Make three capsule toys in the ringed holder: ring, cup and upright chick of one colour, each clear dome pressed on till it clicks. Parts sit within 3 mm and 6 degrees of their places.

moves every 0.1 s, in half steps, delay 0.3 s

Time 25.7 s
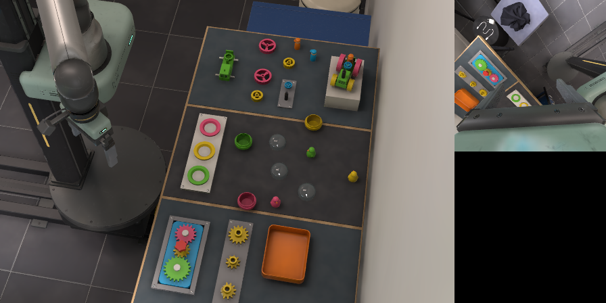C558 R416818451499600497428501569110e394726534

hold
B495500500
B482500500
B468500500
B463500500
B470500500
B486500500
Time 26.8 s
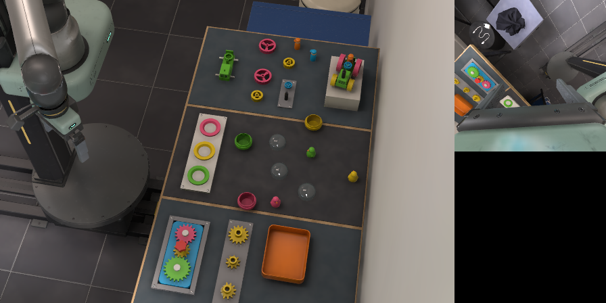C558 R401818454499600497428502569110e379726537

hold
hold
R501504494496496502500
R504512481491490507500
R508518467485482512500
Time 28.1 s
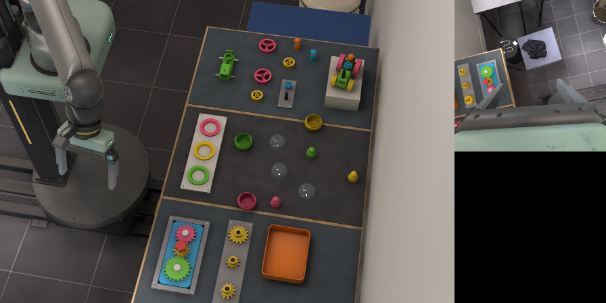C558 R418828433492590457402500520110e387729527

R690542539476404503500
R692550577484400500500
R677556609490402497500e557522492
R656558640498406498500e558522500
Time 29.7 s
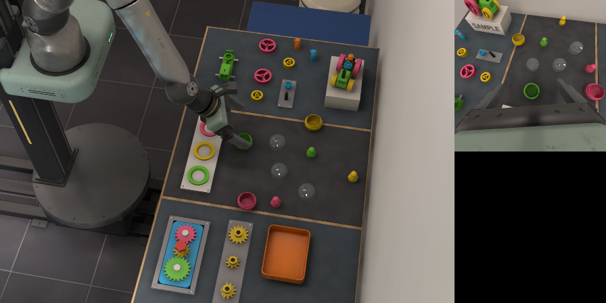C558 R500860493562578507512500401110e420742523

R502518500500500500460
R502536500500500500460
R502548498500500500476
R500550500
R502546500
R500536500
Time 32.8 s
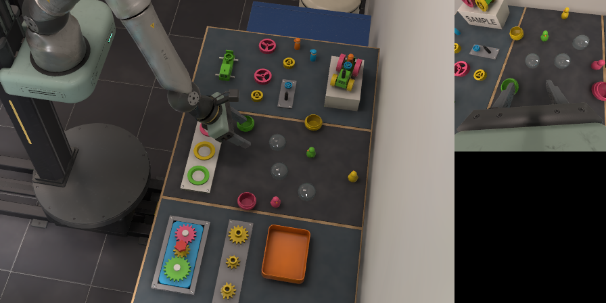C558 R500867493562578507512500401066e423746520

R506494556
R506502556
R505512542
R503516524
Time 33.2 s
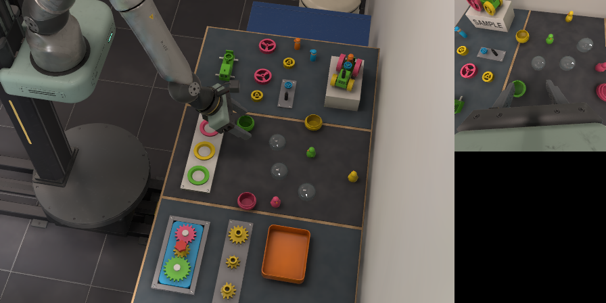C558 R501864501562578507512500401066e422743524

R501514508
R500510502
hold
hold
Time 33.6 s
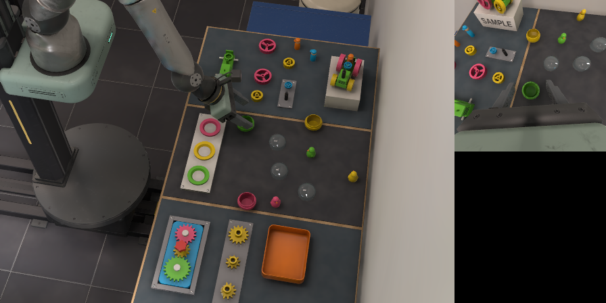C558 R502867507562578507512500401066e424744526

hold
R500514500
R502528500
R502534500
R500532500
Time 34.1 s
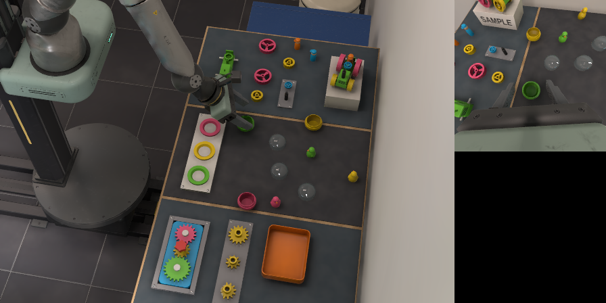C558 R502868507562578507512500401066e425745526

R500524500
R500514500
hold
R500502500
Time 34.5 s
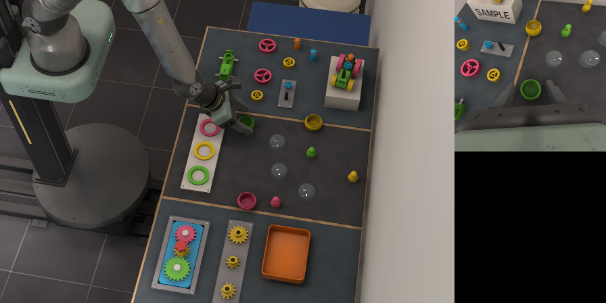C558 R502875507562578507512500401066e430749525

hold
R500500500500500500474
hold
hold
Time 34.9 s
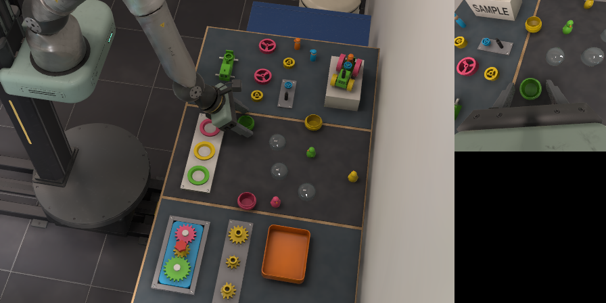C558 R502876508562578507512500401066e431749525

hold
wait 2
R498484498
R493466491
R477454470500504500500
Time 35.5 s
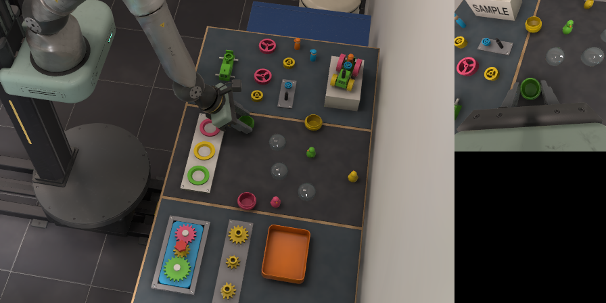C558 R502876508562578507512500401043e431749525

R460454448500506500500
R446470430500508500500
R439488420500510500500
R437498419500512502500
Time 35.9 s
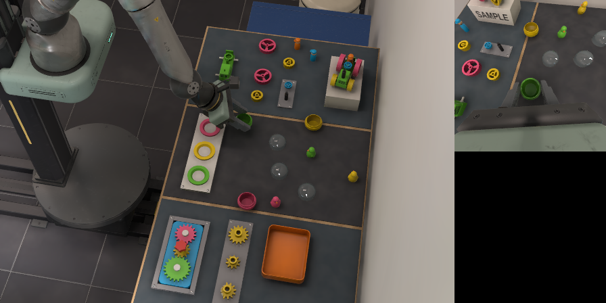C558 R498868503562578506510500401043e422743524

R435500419500514500500
R439502420500512500500
R444504428500510500500e478504466
R453508441500510500500e483508470
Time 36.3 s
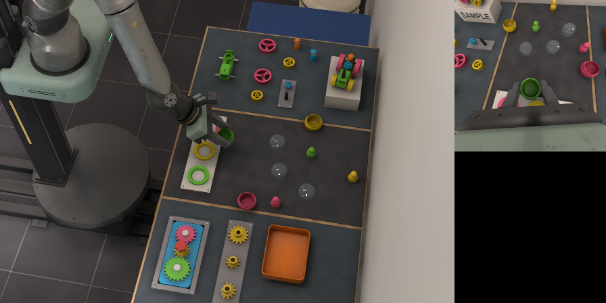C558 R485865485562579501502500400043e416742519

R465512454500510500500
R481516474
R493516489
R498510496
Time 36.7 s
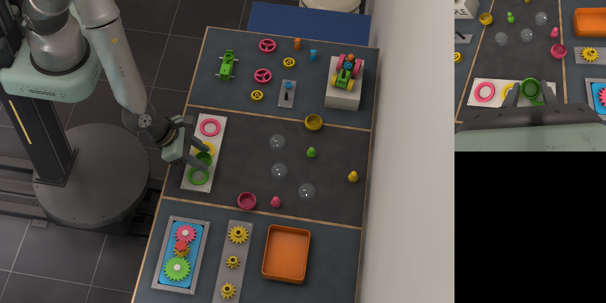C558 R473867470562578496493500400043e413744512

R500504500
hold
hold
R500512500
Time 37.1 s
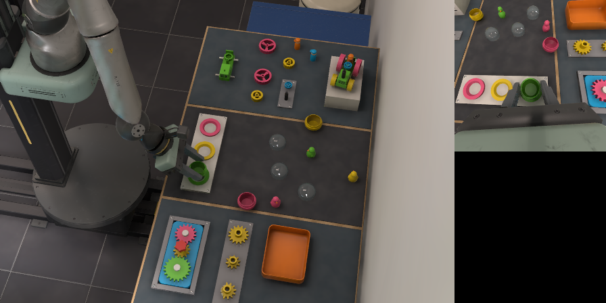C558 R471869468562578495492500400043e413745511

R500524500
R500522498
R500514500
R500508500
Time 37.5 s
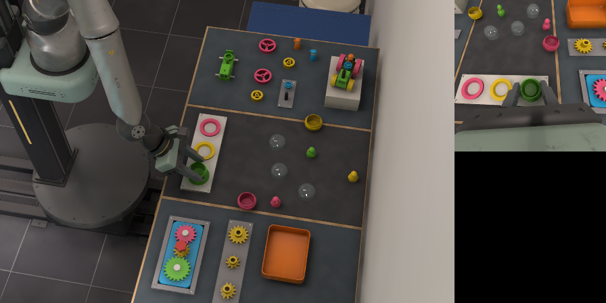C558 R471872468562578495492500400043e415747509

hold
hold
R500500500500500500517
hold
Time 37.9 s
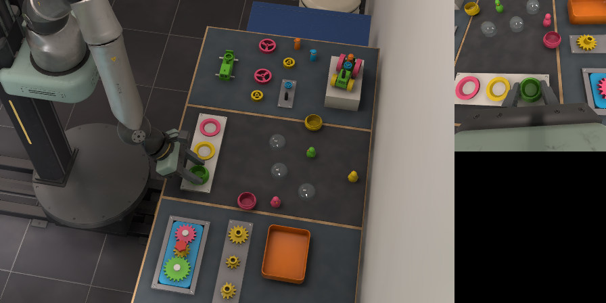C558 R472874468562578495492500400043e416748508

hold
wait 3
R502484498
R508466495
R528456483
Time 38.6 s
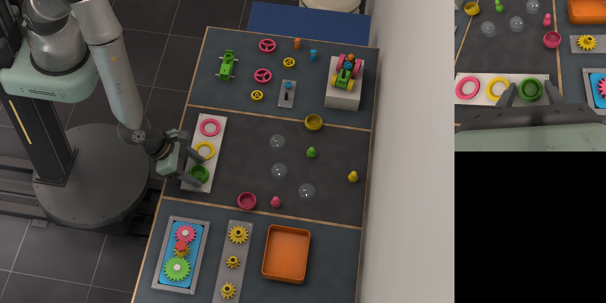C558 R472874468562578495492500400060e416748508

R555456466500502500506
R573468454500502498500
R581486449500502498500
R579500449500502498500
